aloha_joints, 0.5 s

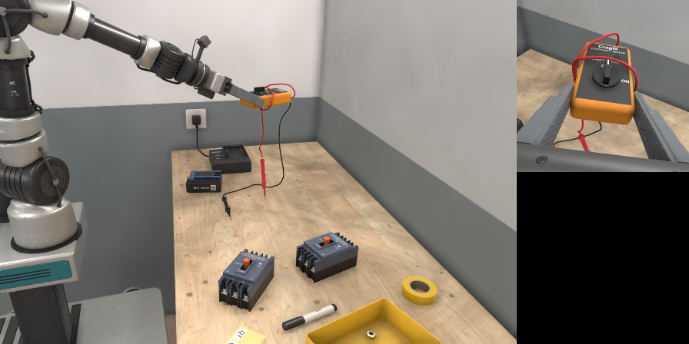R joints -52 -6 -35 121 104 -3 74, 581 143 340, 86 22 -46, 25 -97 0, 76. Torso joints 196. Camera 258 -973 617, 27 88 -40, 96 -29 0
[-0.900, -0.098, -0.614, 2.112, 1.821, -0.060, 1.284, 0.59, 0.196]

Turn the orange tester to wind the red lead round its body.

[-1.205, -0.083, -0.955, 2.152, 0.675, -0.101, 2.425, 0.51, 0.196]
